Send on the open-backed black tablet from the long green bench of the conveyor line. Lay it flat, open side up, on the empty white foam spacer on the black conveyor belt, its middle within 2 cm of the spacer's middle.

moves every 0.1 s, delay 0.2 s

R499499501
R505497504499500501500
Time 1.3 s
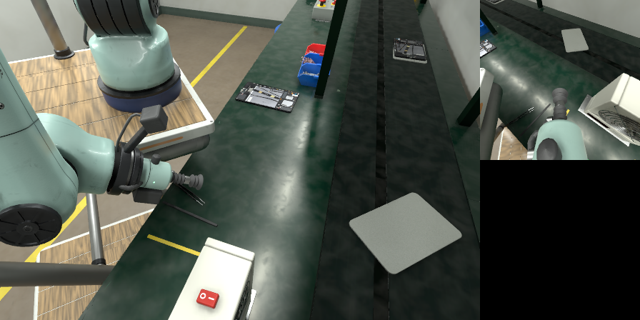C547 R484584314580554525540483410040e450465309

R514494508498499502500
R525490515496499503500
R534488523494498505500
R538487530493497508500
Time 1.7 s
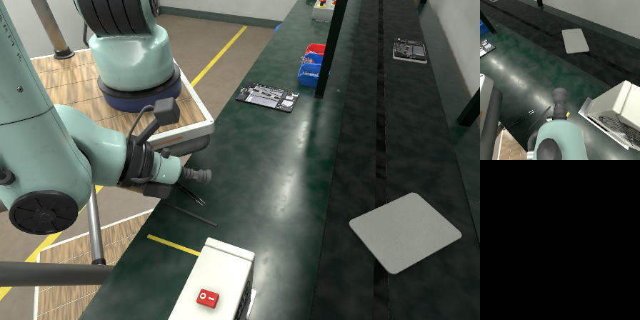C547 R490581318578557524541481411040e454461314

R538488535493497509500
R535489538493496509500
R533491541493495510500
R530494543494494511500e517483540
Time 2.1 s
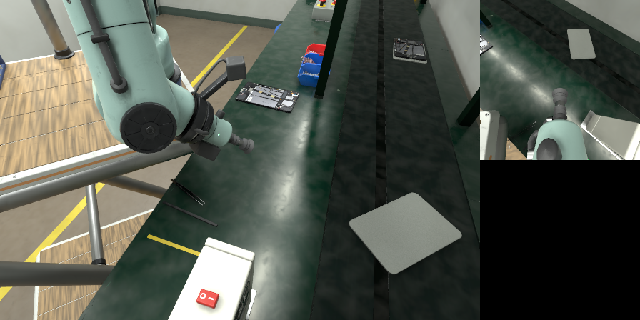C547 R505577330570568521547478415040e463453326

R527496545495494511500
R524497547495493511500
R521499549495493511500
R519502550496493511500
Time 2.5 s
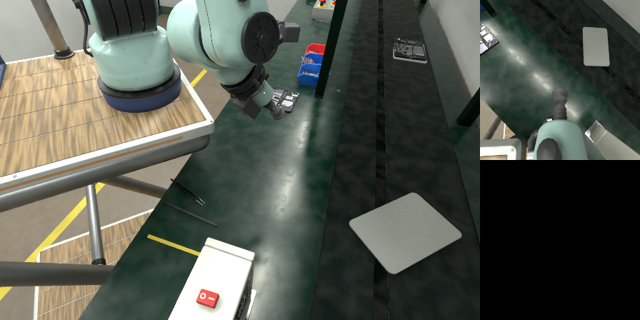C547 R520575352554582520560480423040e473445347

R516504551497493510500
R513505548497493508500
R510506543497494507500
R507507541498494506500e522502534
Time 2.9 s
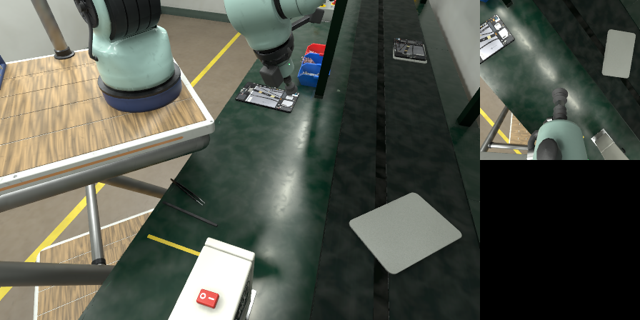C547 R527577371540589521569485429040e480444356

R506508543498495506500e523504540
R505510545498495506500e522506546
R503513548498495505500
R501516550498496505500
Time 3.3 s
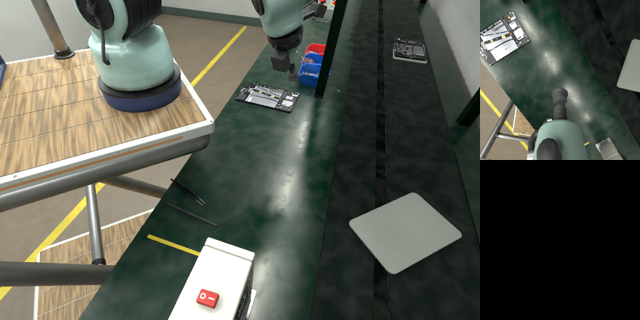C547 R531580390529593521577490437040e490445371

R498518551498497504500
R496519550499498503500
R495522548499499504500
R494524547498499504500
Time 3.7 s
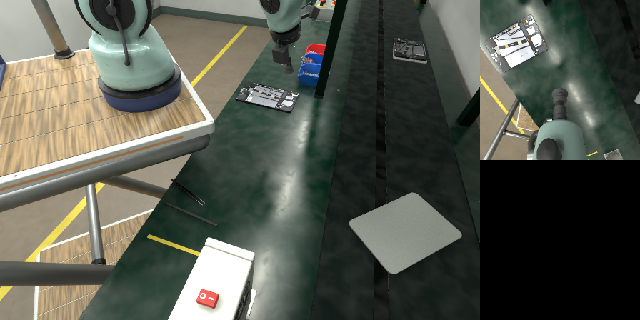C547 R531588412521596519581494441040e499450393

R491526545497500503500
R489528543496500503500
R488532540496500503500
R487535538496500503500
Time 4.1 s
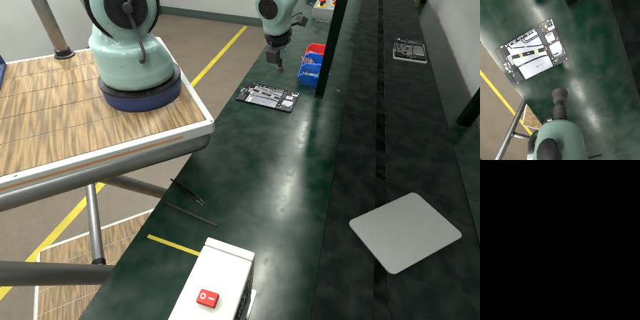C547 R528602434515598515581497442040e503462424

R487537532496500503500
R487538526497500502500
R491533516498500501500
R495524508
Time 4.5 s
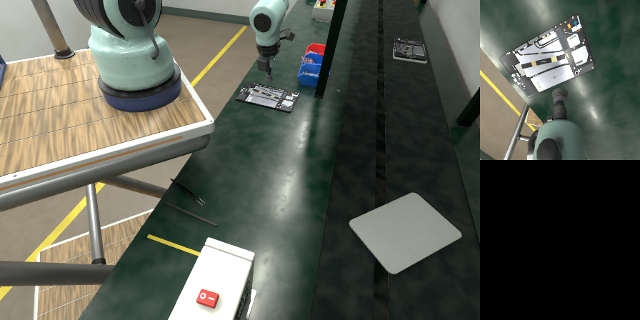C547 R523616447510599510582497442040e501474443

R497513503
hold
hold
R500499500
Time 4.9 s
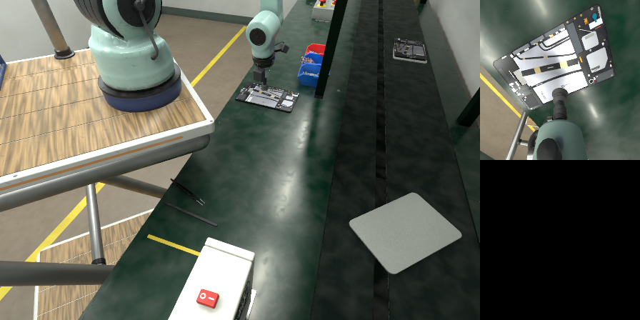C547 R521626451510599508582497442040e507485447

R500500500500500500460
R499503498499500501500
R499508496498500503500
R499513497496500505500
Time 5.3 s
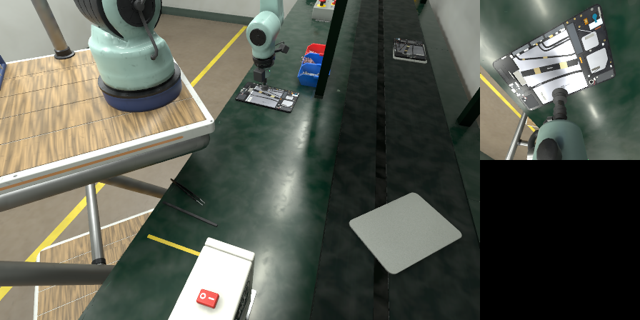C547 R522626451510599508582497442040e507485447

R499517498494500506500
R499516499495500505500
R499514499497500503500
R499511499
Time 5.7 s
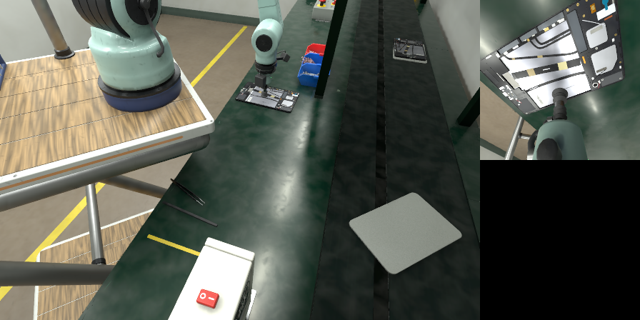C547 R522633450501600501582500442000e497496462

R499509499
R499505499
hold
R499501500
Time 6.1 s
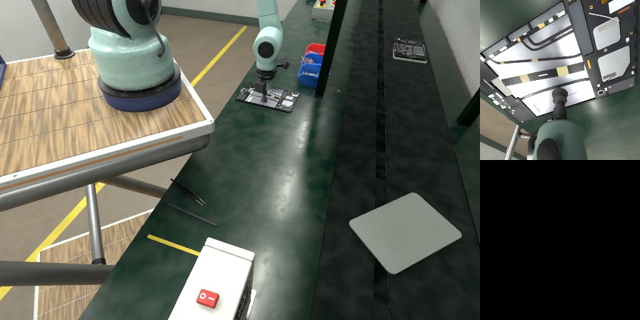C547 R521637449500600500582500443000e498500464

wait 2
R499498500
R500493499
R502482497500499500500
R504472495500497500500
R507473491500496500500
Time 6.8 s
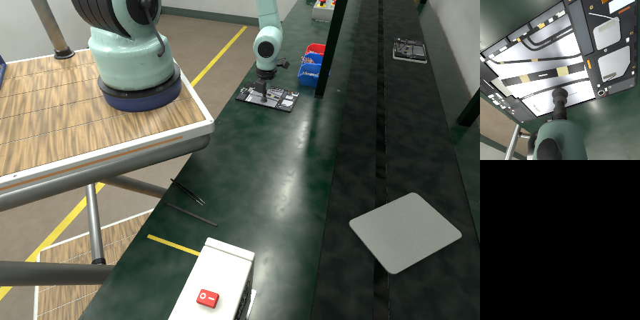C547 R521636449500600500582500443000e497499464

R510479487500496500500
R508488490
R503495496
hold
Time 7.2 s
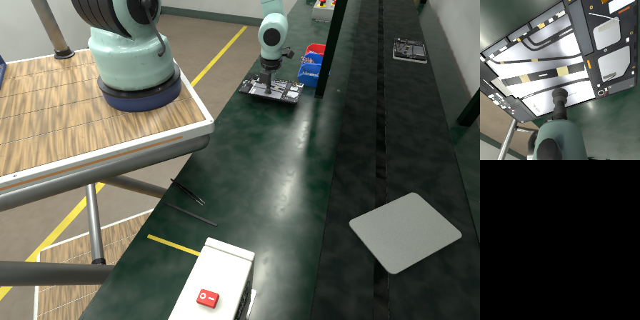C547 R525626446500600500585500447000e495490461

hold
hold
hold
hold
hold
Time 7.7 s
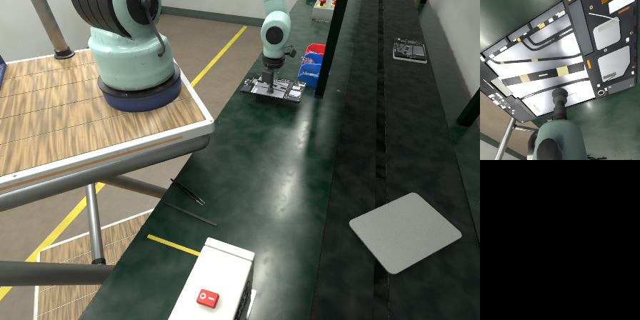C547 R526625445500600500585500447000e495490460

R499498499
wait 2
R505498490501498500500
R511498479501497499500
R518498466500496500500
R522498457500495500500
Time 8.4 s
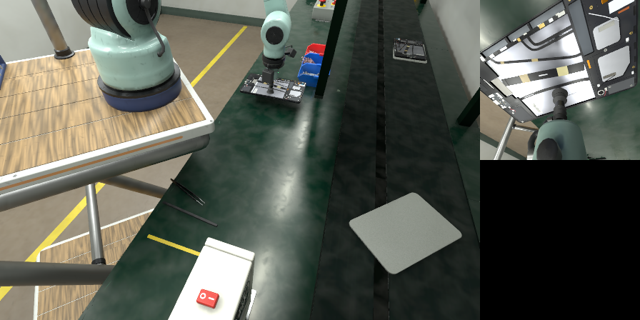C547 R526625443500600500586500448000e497489458

R524498453500494500500
R525497452500493500500e536497458
R526497452500492500500
R526498451500492499500
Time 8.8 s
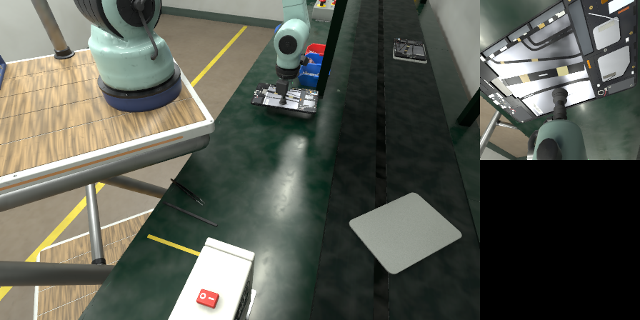C547 R536625426500600500589500455000e512488445

R525499451500492499500
R525498452500491500500
R525498452500491500500
R525498453500491499500
